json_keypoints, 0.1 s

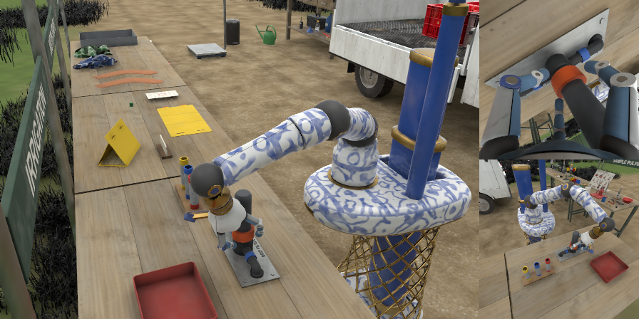R 508 193 68, -36 -30 -88, -68 -56 47, 71, tips 0 -27 147, 45 26 147, -45 26 147. Base. Camera 767 1031 743, -27 -85 -46, -95 30 0
{"arm": {"points": [551.4, 229.6, 174.0, 539.3, 218.8, 46.6, 477.0, 167.7, 89.6], "thumb": [0.0, -26.7, 146.7], "index": [45.3, 25.8, 146.5], "middle": [-45.0, 26.2, 147.1]}, "base": [0.0, 0.0, 0.000]}

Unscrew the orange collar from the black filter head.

{"arm": {"points": [551.4, 229.3, 174.2, 538.8, 218.1, 47.2, 477.9, 167.7, 89.3], "thumb": [0.0, -23.8, 146.8], "index": [42.8, 24.8, 146.6], "middle": [-43.0, 24.7, 147.1]}}
